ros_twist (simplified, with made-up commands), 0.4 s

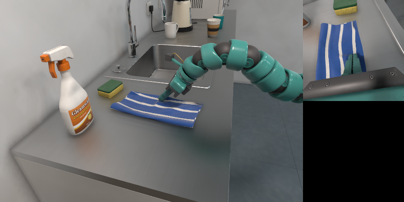R 829 -14 929, 64 -2 -77, -4 -100 0, 2. Camera 629 625 1350, 30 -78 -55, -94 -33 -5

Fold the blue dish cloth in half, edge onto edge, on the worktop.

twist: {linear: {x: 0.001, y: 0.006, z: 0.017}, angular: {x: 0.00, y: 0.00, z: 0.00}}
gripper: {position: 0.004}
